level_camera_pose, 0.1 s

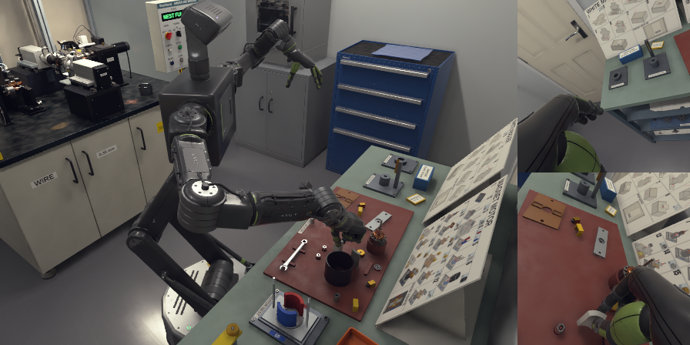R 223 715 765, -5 100 8, 87 0 49, 0, tips 15 39 125, 16 57 126, 6 44 69, -10 40 60, -21 40 55. L 166 469 1376, 0 100 0, -99 0 15, 96, tips 15 12 123, 21 -106 124, 4 -106 125, -13 -107 122, -28 -104 102. Base. Camera 775, -1 53 85, 100 1 0
R556679441495600508587500549000t500500500i500500500m500500500r500500500l500500500 L542617594500600500401500515096t500500500i500500500m500500500r500500500l500500500 B500500500

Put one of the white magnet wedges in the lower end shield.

R556677441t501508497i502492497m500500497r500501498l500500498
